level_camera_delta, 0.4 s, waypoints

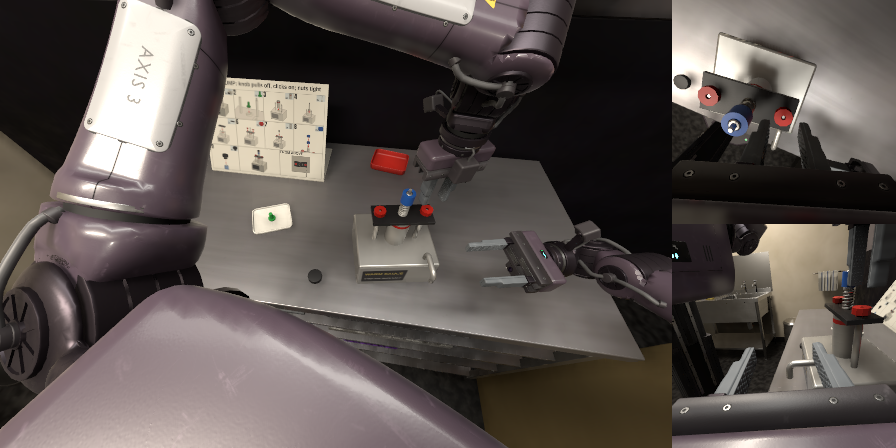R 278 422 213, -100 4 -5, -5 0 100, 64. L 193 354 328, 0 100 1, 97 -1 24, 32. Base. Camera 605, 0 81 59, 100 0 0

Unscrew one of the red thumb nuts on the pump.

R500500500 L499536500500499500500 B500500500
